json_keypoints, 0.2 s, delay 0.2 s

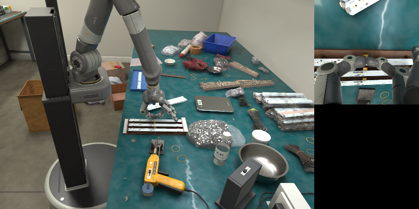R 368 -192 32, 8 -2 -100, 95 -29 9, 0, tips 0 -12 157, 30 111 168, 0 9 160, -30 111 168. Base. Camera 40 -1093 727, 30 79 -54, 95 -32 5
{"arm": {"points": [358.3, -189.3, 151.1, 358.7, -189.1, 30.7, 377.8, -194.8, 32.4], "thumb": [0.0, -12.1, 157.2], "index": [30.3, 110.7, 167.7], "middle": [0.0, 8.5, 159.8], "ring": [-30.3, 110.8, 167.9]}, "base": [0.0, 0.0, 0.000]}

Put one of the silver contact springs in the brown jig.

{"arm": {"points": [358.1, -189.2, 150.9, 358.5, -189.0, 30.5, 377.6, -194.8, 32.2], "thumb": [0.0, -10.4, 156.6], "index": [30.3, 111.4, 167.1], "middle": [0.0, 5.7, 158.1], "ring": [-30.3, 111.3, 167.2]}, "base": [0.2, -0.1, 0.000]}
